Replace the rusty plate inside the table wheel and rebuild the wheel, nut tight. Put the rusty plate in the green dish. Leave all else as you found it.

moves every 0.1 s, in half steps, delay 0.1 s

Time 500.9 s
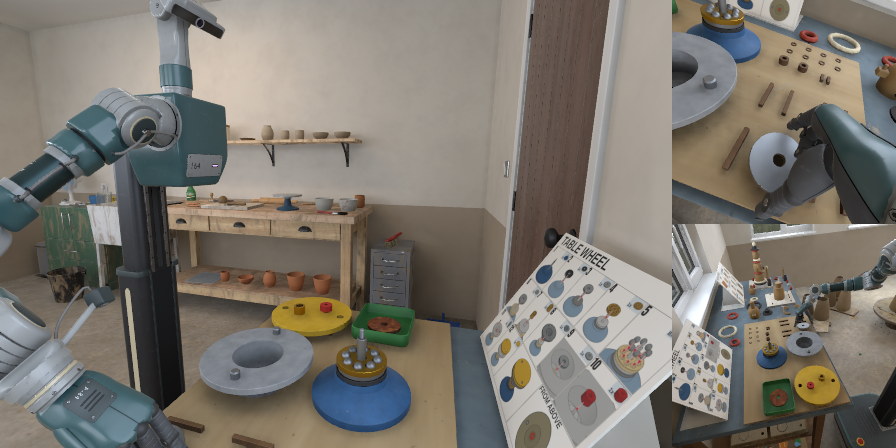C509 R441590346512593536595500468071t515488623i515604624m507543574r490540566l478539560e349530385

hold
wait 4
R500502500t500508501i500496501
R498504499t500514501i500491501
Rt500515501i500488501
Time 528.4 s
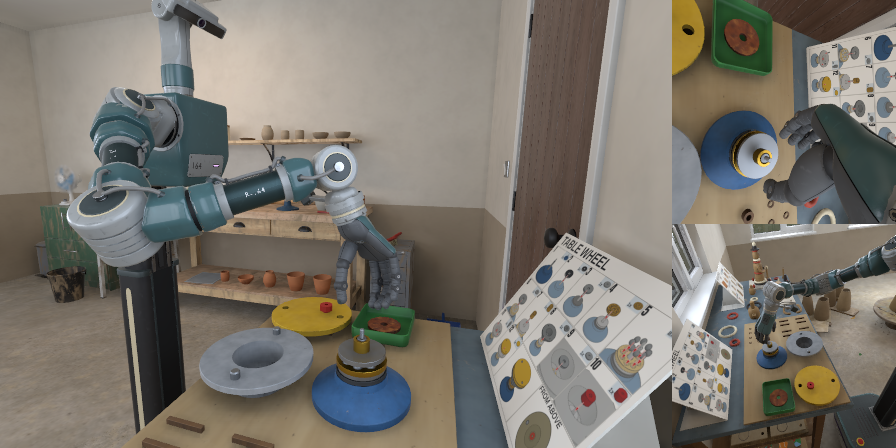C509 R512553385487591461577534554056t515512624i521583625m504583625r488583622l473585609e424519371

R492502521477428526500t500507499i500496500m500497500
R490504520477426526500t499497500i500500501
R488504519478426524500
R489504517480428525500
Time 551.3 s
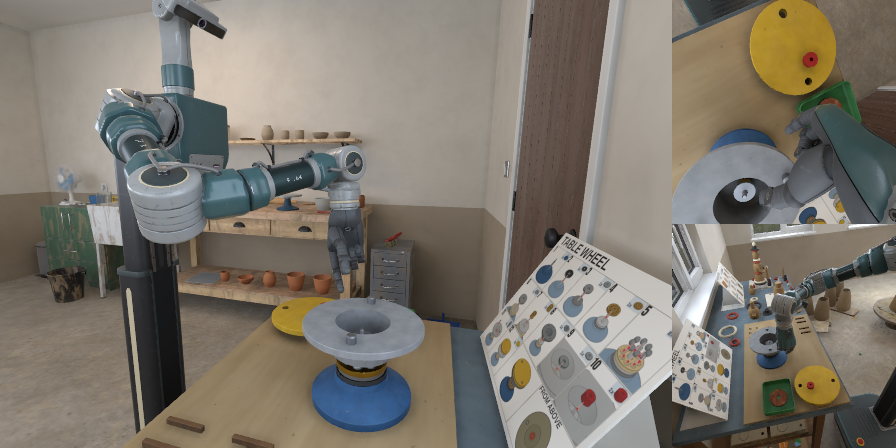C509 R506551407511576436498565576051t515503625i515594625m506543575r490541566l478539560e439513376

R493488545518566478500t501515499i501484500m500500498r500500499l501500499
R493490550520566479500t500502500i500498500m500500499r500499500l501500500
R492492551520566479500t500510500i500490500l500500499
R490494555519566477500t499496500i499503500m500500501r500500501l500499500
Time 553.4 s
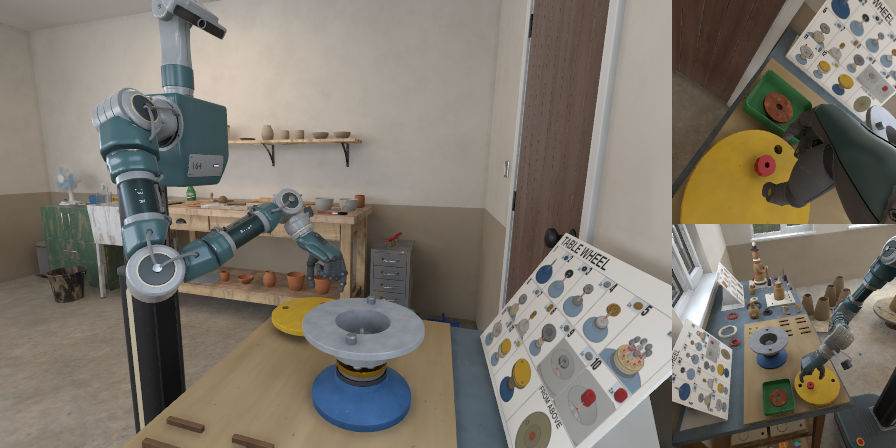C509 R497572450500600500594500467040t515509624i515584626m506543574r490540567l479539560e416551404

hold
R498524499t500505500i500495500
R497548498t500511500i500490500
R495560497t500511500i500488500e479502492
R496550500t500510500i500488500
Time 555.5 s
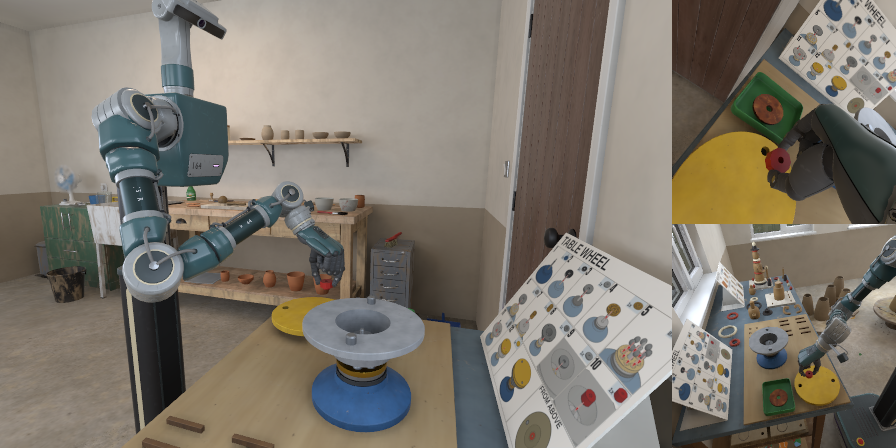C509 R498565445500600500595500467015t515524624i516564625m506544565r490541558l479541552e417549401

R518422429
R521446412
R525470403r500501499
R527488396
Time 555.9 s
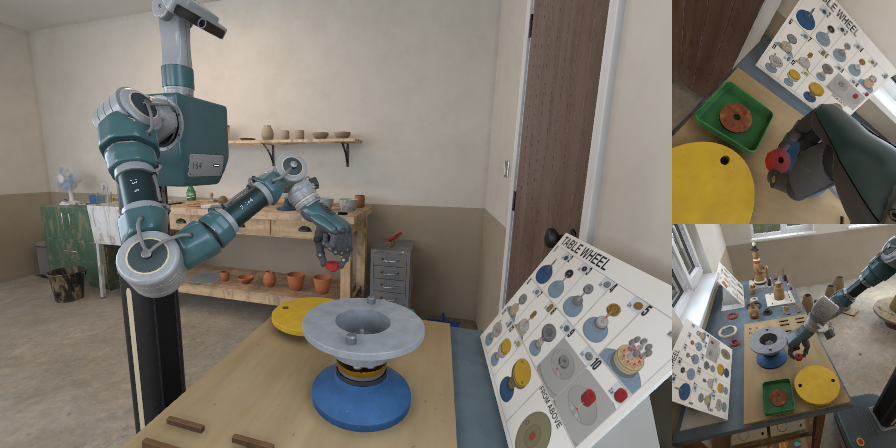C509 R502551430500600500595500467015t515524624i516564625m506545563r490542557l478542551e422543393

R526494394
R526496394
R528496395
R528496395
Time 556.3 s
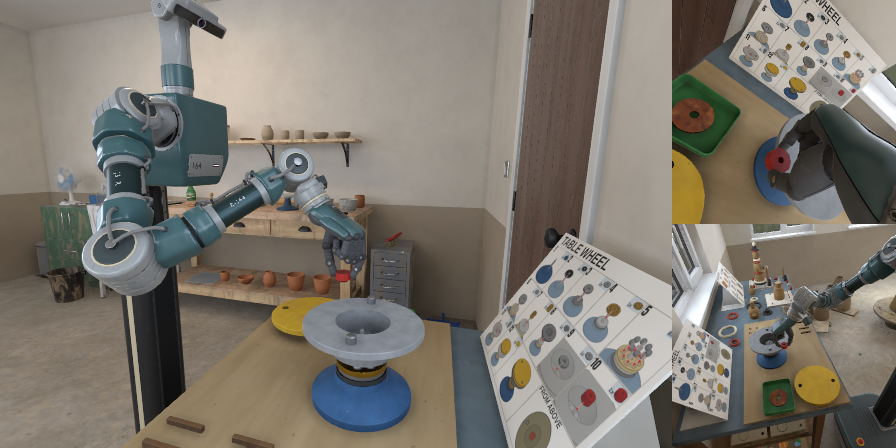C509 R507550408500600500595500468015t515524624i515564625m506545563r490542556l478542551e417537383

R526496394
R523506402
R519522416
R512538442
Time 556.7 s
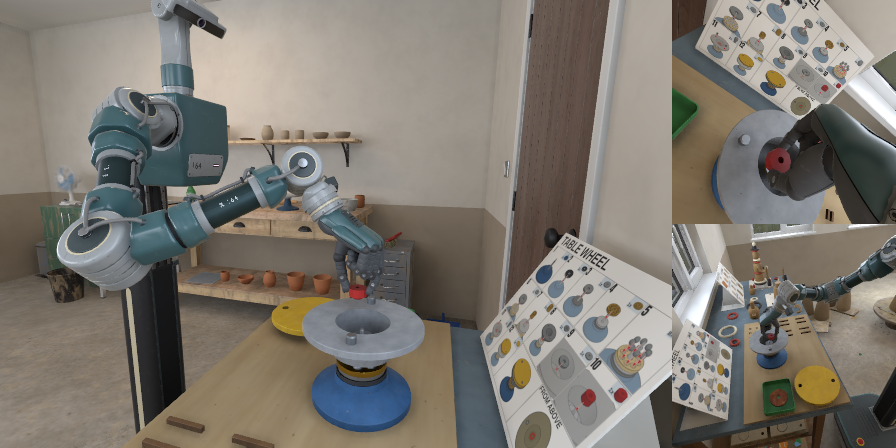C509 R513550386500600500595500468015t515524624i515564625m506545563r490542556l478542551e414532376

R505546473
R500536496
R498518503e494500499
hold
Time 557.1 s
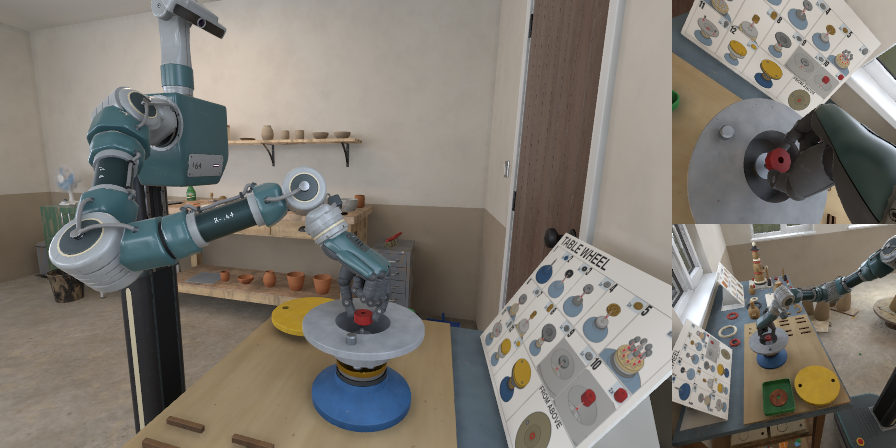C509 R514558381500600500595500468015t515524624i515564625m506545563r490542556l478542551e412532376

hold
hold
R499502502
R497506501
R497510501
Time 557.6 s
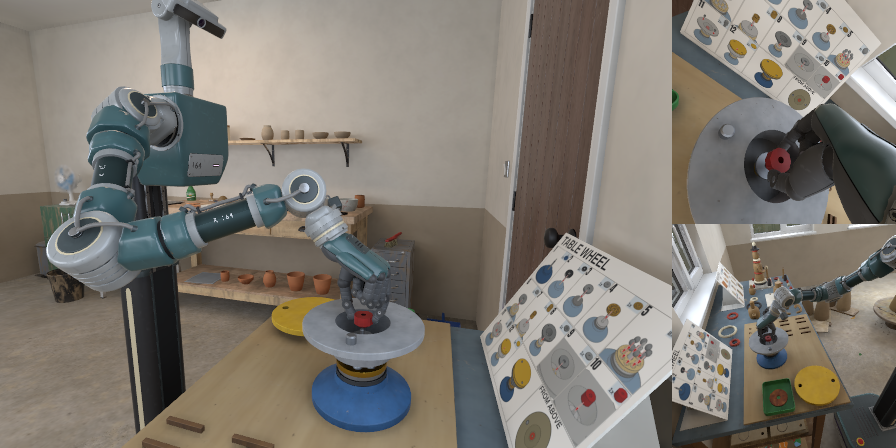C509 R514559380500600500595500467015t515524624i515564625m506545563r490542556l478542551e412532375

R498510499
R497510501
R496510502
R499498502
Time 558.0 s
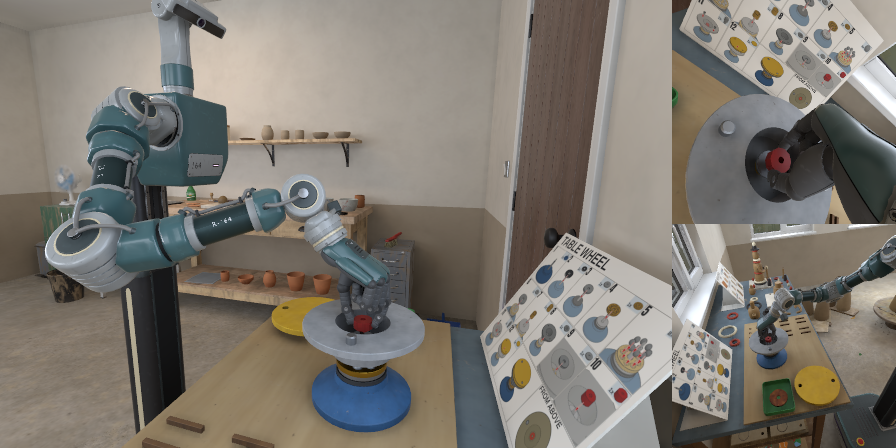C509 R514561380500600500595500467015t515524624i516564625m506545563r490542556l478542551e411532375

hold
hold
hold
hold
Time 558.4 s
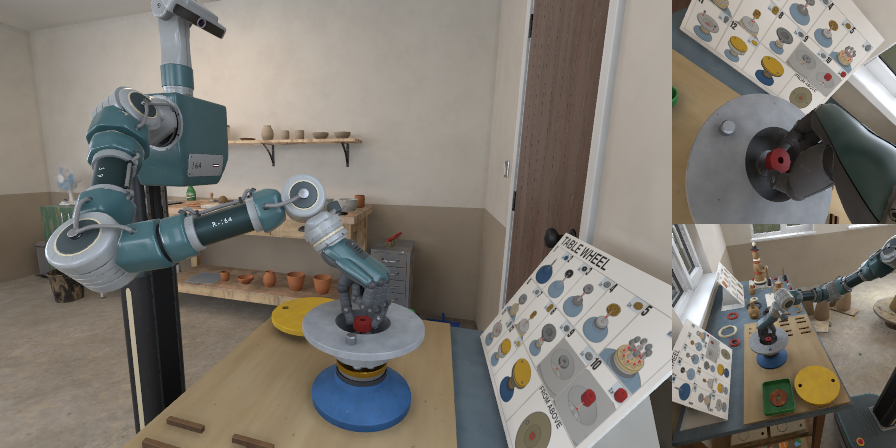C509 R514561380500600500595500467015t515524624i516564625m506545563r490542556l478542551e411532375

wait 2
R499500502
hold
R499502502
hold
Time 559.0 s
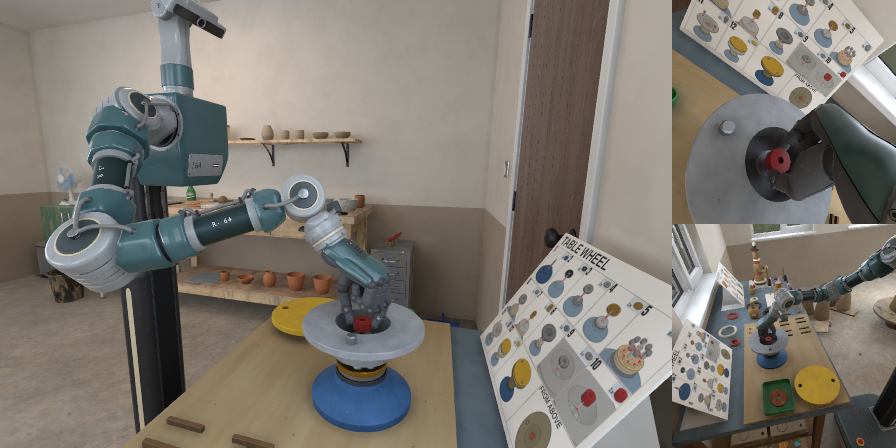C509 R514561380500600500595500467015t515524624i516564625m506545563r490542556l478542551e411532375

R499504502
hold
hold
hold
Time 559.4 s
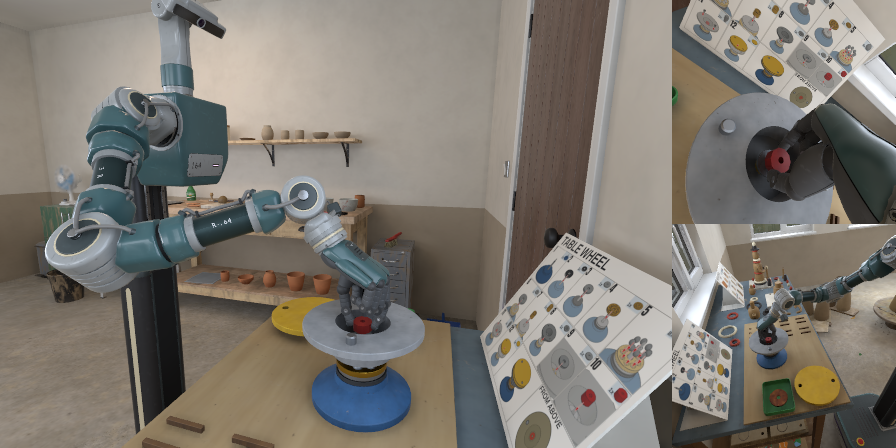C509 R514561380500600500595500467015t515524624i516564625m506545563r490542556l478542551e411533376

R499502502
R499506502
R499510502
R500510500t502519495i502484495r500501499
R499498502
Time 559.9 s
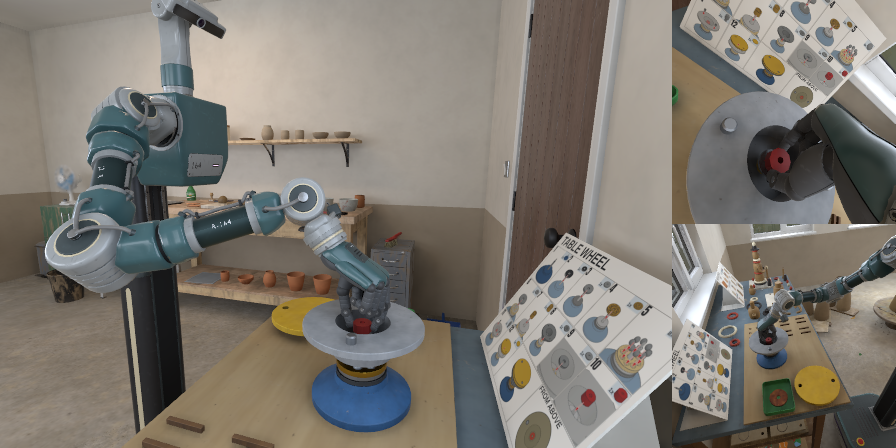C509 R514562380500600500595500467015t516524624i516563625m506545563r490542556l478542551e411533376

hold
hold
hold
hold
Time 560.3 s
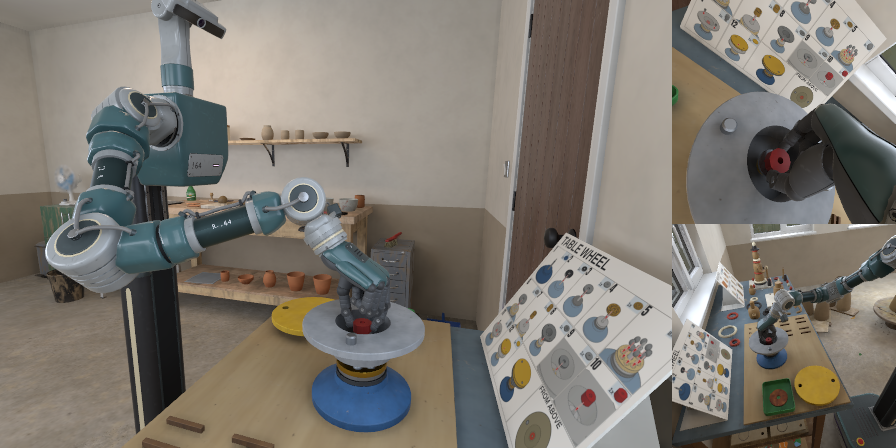C509 R514562380500600500595500468016t516524624i515563625m506545563r490543556l478542551e411533376

hold
R499500502500544500500
R499500502500588500500
R497500505498614499500
R497500505497616501500
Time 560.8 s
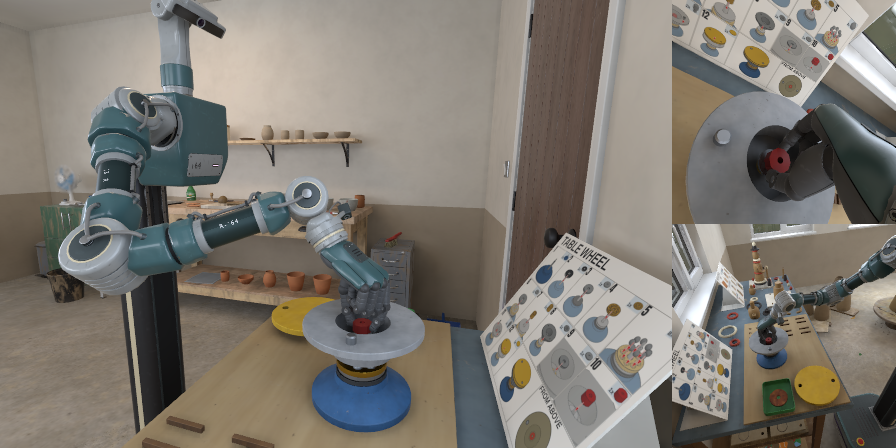C509 R514562380500600501582500443016t516524624i515563625m506545563r490543556l478542551e414536380

R499500506497616501500t501520494
R499500506497612501500
R499500506497594501500
R501496506497576501500t504518496i503483495e568496577
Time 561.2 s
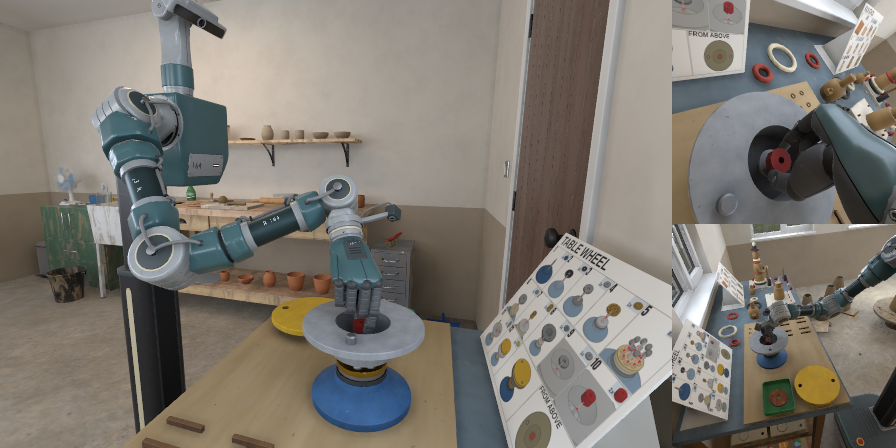C509 R513562380501600500516500401015t514525624i515564625m506545563r490543556l478542551e430540396

R502496504498566499500e566504614
R502496504500570500500e576494639
R501498503500586500500e592460640
R501500506499588502500e593434607
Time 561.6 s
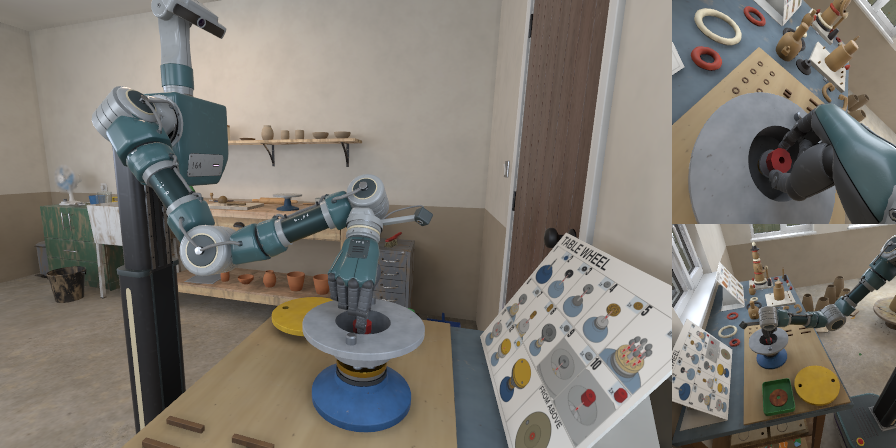C509 R513562379501600500465500406015t513525624i515565626m506545563r490543556l478542551e443540417

R502500508497556501500t505519495
hold
Rt505516496i502480494
hold
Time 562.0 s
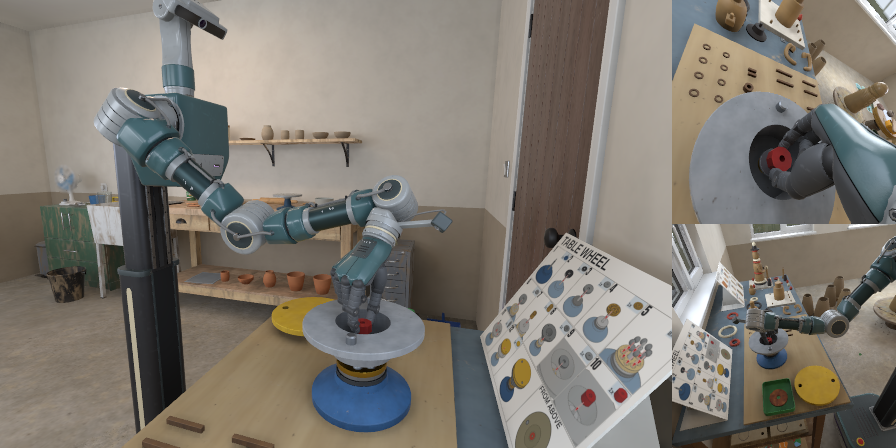C509 R513563380500600500431500428014t513527624i515566626m506545563r490543556l478542551e455532430

Rt504514496i502482495
R501498506500494500500t501507498i501492498
R500498507502486501500t499500500i501500500
R501498506503456499500t499499500i500501500e464534478
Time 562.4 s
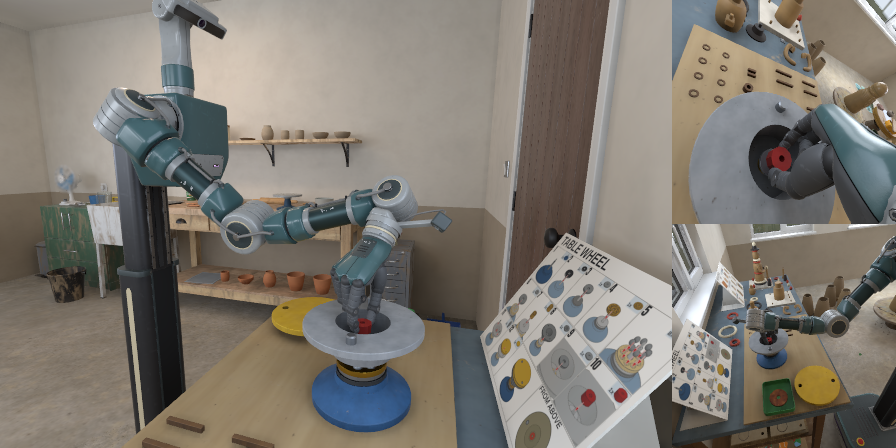C509 R513563380500600499432499427014t514527624i515567626m506545563r490543556l478542551e454532430

R500498504501418498500t499498500i500501500e427560443
R498502503501390498500t500497500i501500499
R499502506502382501500t500495500i501501499e405558444
R501500506502382501500t501493500i501506499m500499505r500498504l500499501
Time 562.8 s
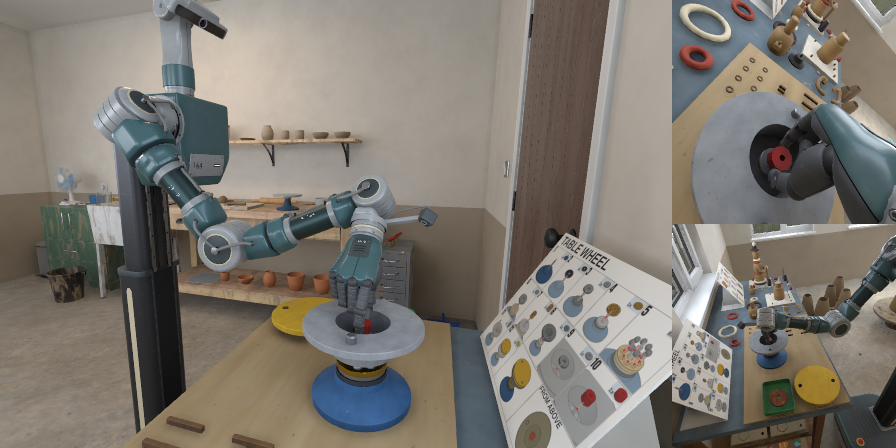C509 R513562380500600500474500403018t514525624i515570626m506545563r490543556l478542551e442542423

R501498503503382499500t501496500i500505500m500498507l501498505e408526413
R499498502503382499500i500502500m500499508r500498507l500499504
R498498499503382499500m500500506l500499503e421498404
R500498500503382499500i500498500m500501504r500500504l500500502
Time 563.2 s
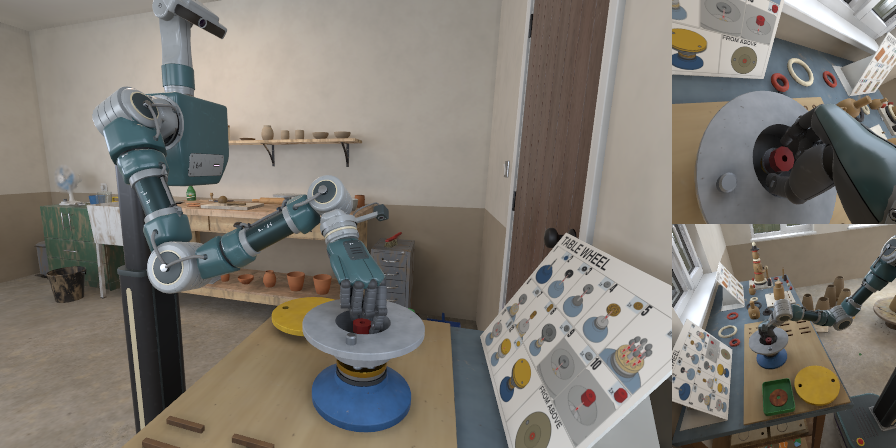C509 R514562381499600500554500416025t515519624i515575626m506543570r490541560l479540555e424549408

R500498500503382499500r500500502
R498498499504384498500r500500502l500500502
R499496497504384498500m500500501r500500502
R500496496504384498500l500500502
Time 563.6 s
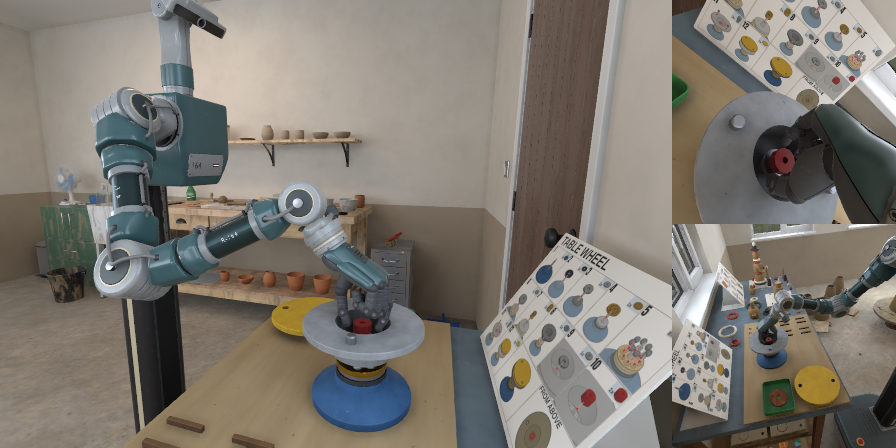C509 R514563381499600499599501483024t515519624i515574626m506544573r490541564l478540557e414544391

R499496497504382498500
R499496497503382499500e561446470
R501494498503382499500l501499501
R502494501504382500500t500501500
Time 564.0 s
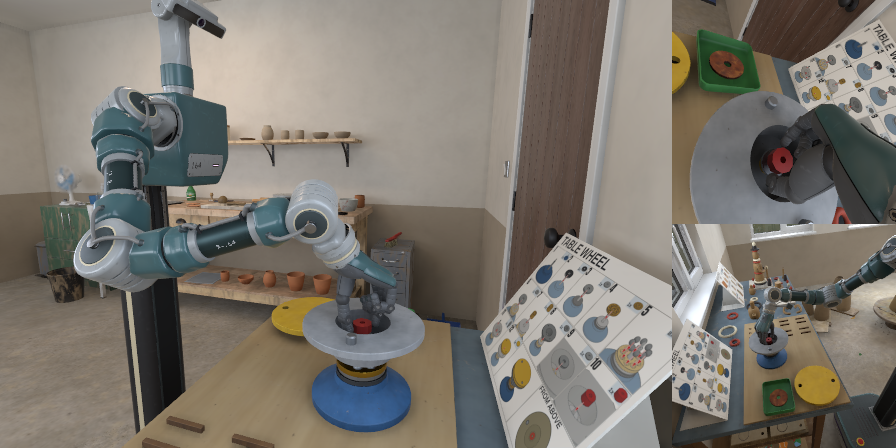C509 R513563380500600499580501561024t515519624i515573626m506543574r490541566l478540559e419534380

R501496498503382499500
R498496499503382499500
R497496501500382500500
R497494501500390500500
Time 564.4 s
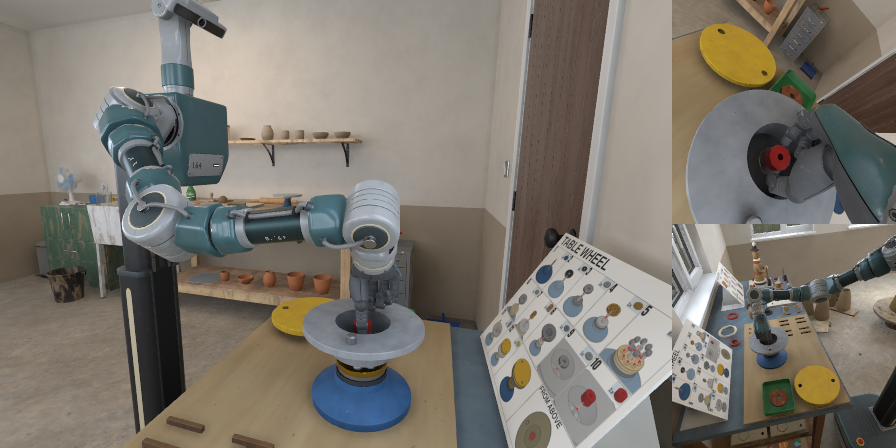C509 R514563380500600500509500600024t515520624i515573626m506543574r490541566l479539560e439520381

R497494501500398500500
R497496501500414500500
R496496502499448502500
hold
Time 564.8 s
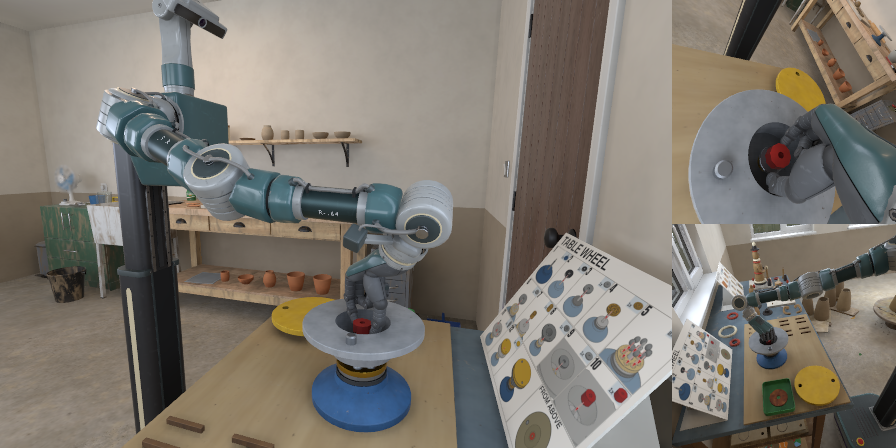C509 R514562380501600501442500581023t515520624i515573626m506543574r490541566l479539560e457505390

hold
hold
R495498504
hold
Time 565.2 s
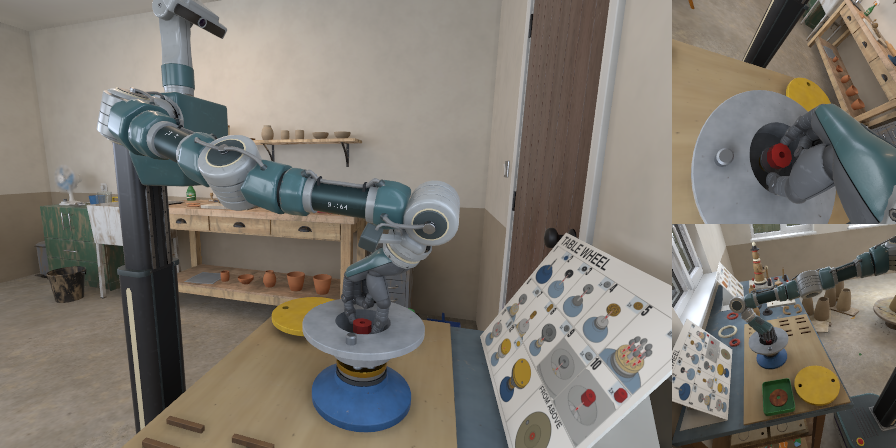C509 R514562380500600500435500576024t515520624i515574626m506543574r490541566l479539560e459502392

Rt500503500i500495500
R494498506500502500500t500509500i500494500
R493498507500506500500t500502500i500498499
R491498506498512499500t500503499i500494498m500500499r500500499l500500499
R491498506498522499500t501506498i501489497m500500497r500500497l500500497e476518474
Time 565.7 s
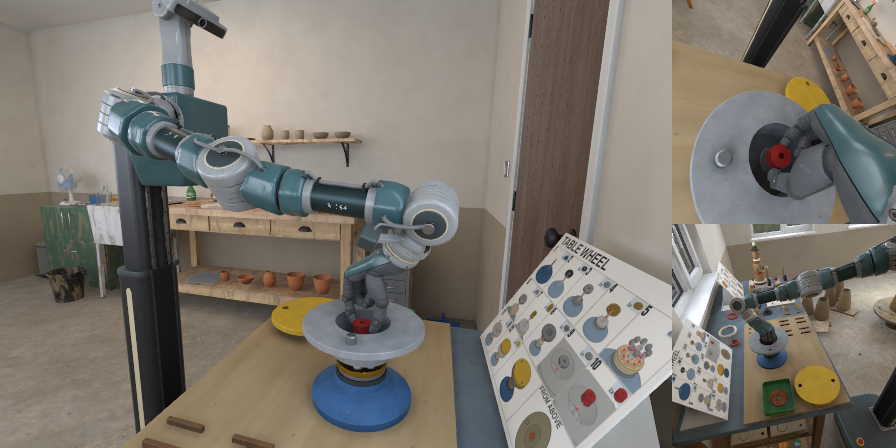C509 R514562380499600500437500577017t515526624i515571626m506543574r490541566l479539560e459503392

R492500505500542500500t502513496i502485496l501500497e466522467
R495500504500566500500i502487497m500500497r500500497
R497500505499588497500t502514497i502486497m500500497r500500497l501501497
R497500505499604497500m500500497
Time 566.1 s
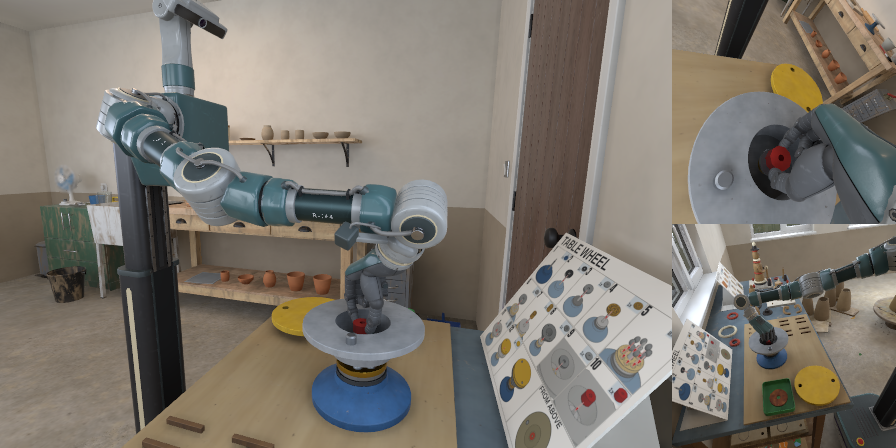C509 R513562381499600500460500592014t515526623i516567624m507544571r490540563l479539557e451509385

R497500505498610499500t502515497m500500497r500500497l500500498
R498500503500612500500t503515496m500500497r500500497l500500498
R498502503500612500500
R498502503499614497500t505516496m500500497r499501497l500501498
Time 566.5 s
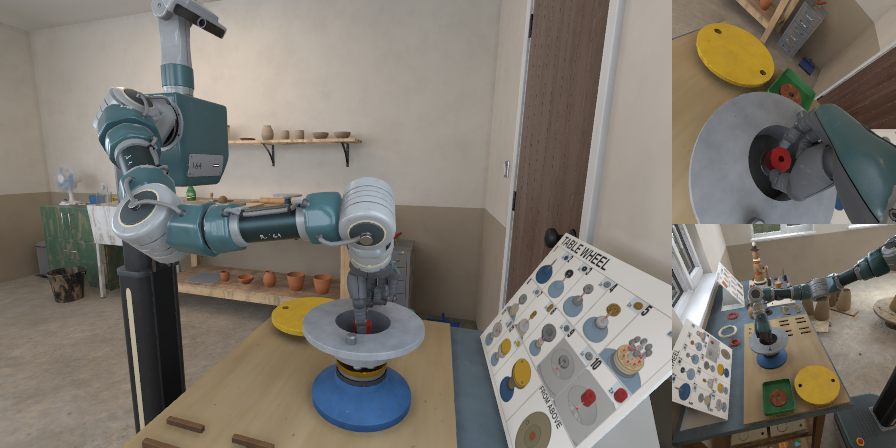C509 R513562381500600499532501595014t513526624i516566625m507544567r491540560l479539554e431523377

R498502503498614499500
R498502503498612499500
R498502503498612499500t505515496m500501498r500501499l500501499
R498502503498612499500
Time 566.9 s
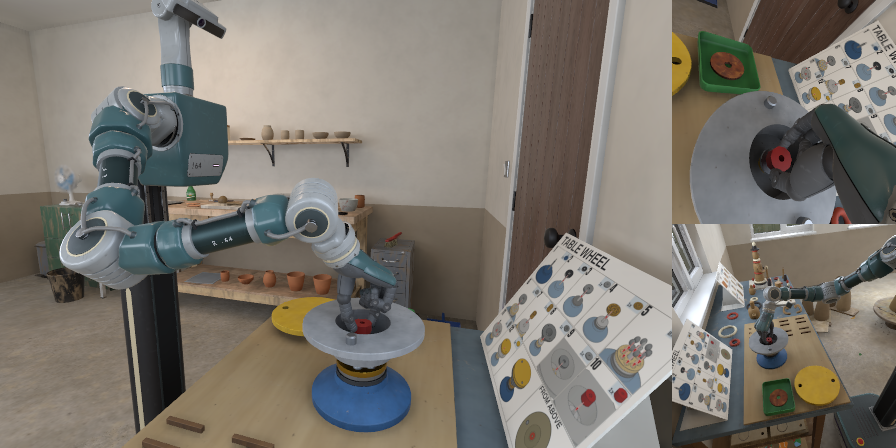C509 R513562380499600500590501545014t513527624i516566625m507544564r490541557l479540552e414532377

R499502506498612499500
R499502506497612501500t505514497i501486496r500501499e518546563
R500502504497612501500
R500502504497614501500
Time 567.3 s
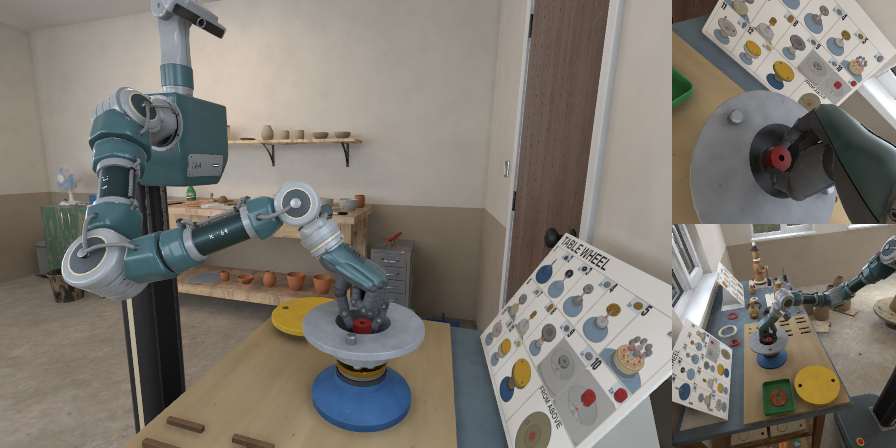C509 R513562380500600500595500470014t514527623i516567625m507545563r490542556l478541551e411541384

R499502506497614501500
R499502506497612501500
R500502504498612503500
R500502504498612503500
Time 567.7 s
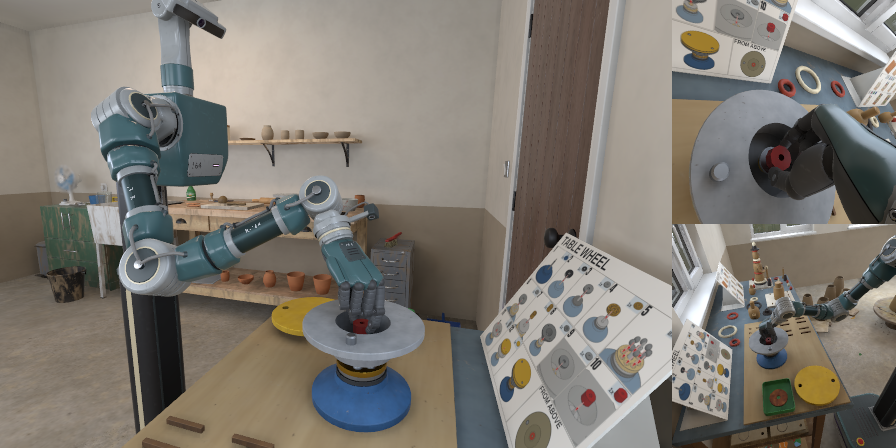C509 R513562380501600501546500411014t515527624i515567625m507545563r490542556l478541551e423546400

R500502504496608502500
R499500502497606501500e591468589
R499500502498606499500e603452623
R497500505499602502500e604430621
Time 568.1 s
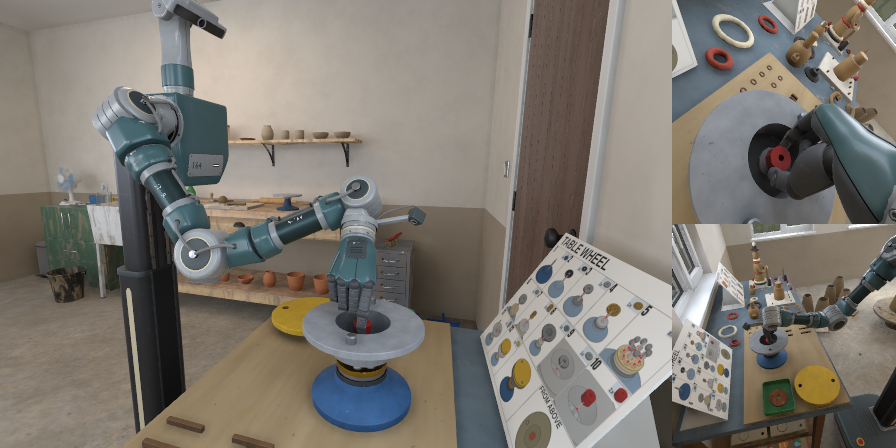C509 R513563380501600500473500404014t515526624i515566625m507545563r490542556l478541551e440542415

R497502508498566503500
R499502509498528503500e533470527
hold
hold
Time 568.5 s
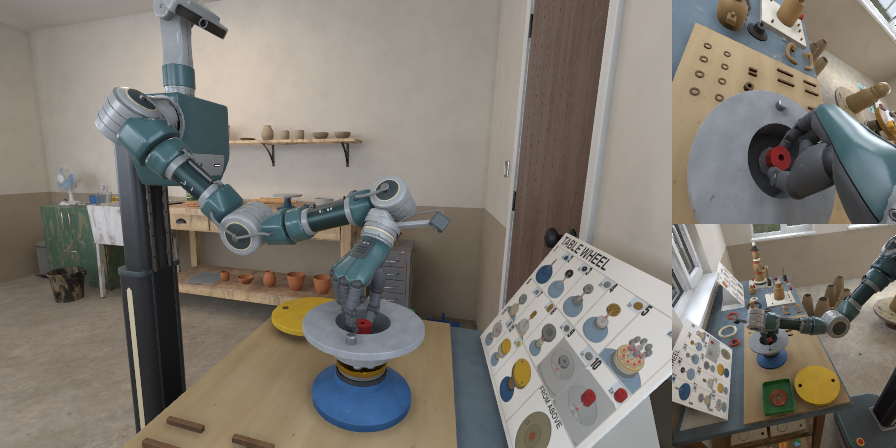C509 R513563380501600500431500428014t516527624i515567625m507545563r490542556l478541551e454533431

hold
R498502503501492503500t501507498i501493498
R498502503502480501500t499500500i500499500e486516489
R499500502500444500500t500499500i500501500e449546461
